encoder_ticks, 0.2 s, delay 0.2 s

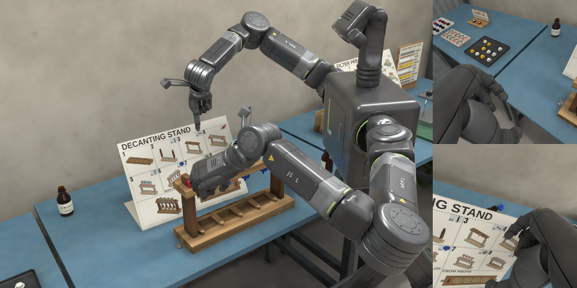R joints 126 24 -121 93 100 -105 143, 474 -213 324, 0 0 -100, 5 -100 0, 44, tips 15 6 124, 15 87 126, 6 43 74, -10 40 66, -22 39 59. L joints 82 72 -60 120 84 -69 57, 443 233 347, 0 -42 -91, -100 0 0, 27, tips 16 -18 125, 16 -76 126, 7 -44 74, -10 -40 66, -21 -39 60. Torso joints 337. Base. Camera 443 1111 910, -2 -89 -45, -100 4 -4
3483,2325,668,3107,3185,850,3671,44,15,6,124,15,87,126,6,43,74,-10,40,66,-22,39,59,2981,2868,1368,3409,3009,1268,2698,27,16,-18,125,16,-76,126,7,-44,74,-10,-40,66,-21,-39,60,337,0,0,2048

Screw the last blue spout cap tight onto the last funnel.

3487,2325,670,3114,3188,847,3677,44,15,5,124,15,87,126,6,43,73,-10,40,66,-21,40,59,2980,2876,1370,3414,3013,1271,2697,27,16,-18,125,16,-76,126,7,-44,74,-10,-40,66,-21,-39,60,337,17,-22,2058
